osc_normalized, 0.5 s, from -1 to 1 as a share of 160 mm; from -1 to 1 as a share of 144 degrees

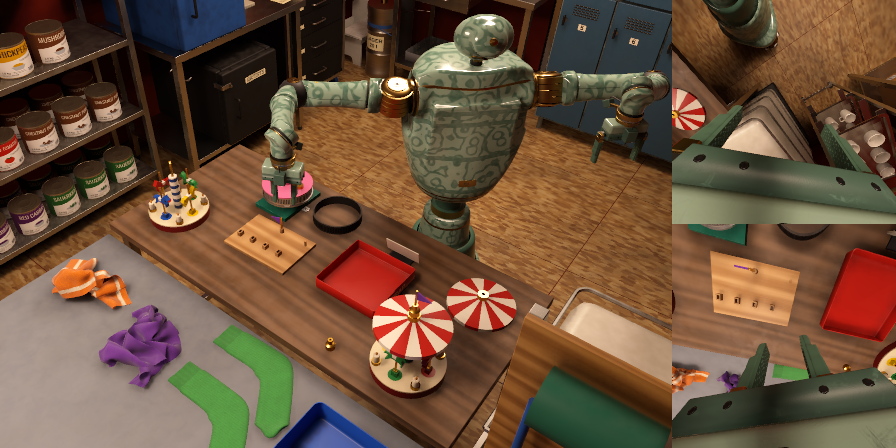R 307 -604 258, 1 -1 -100, 32 95 -1, 43. L 326 357 342, 0 0 -100, 0 100 0, 110. Base. Camera 1696 -627 1352, -75 9 -65, 12 99 1

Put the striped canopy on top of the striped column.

[0.310, 0.700, -0.209, 0.001, 0.001, -0.017, 0.16, 0.000, 0.000, 0.000, 0.000, 0.000, 0.000, -1.00, 0.000, 0.000, 0.000]
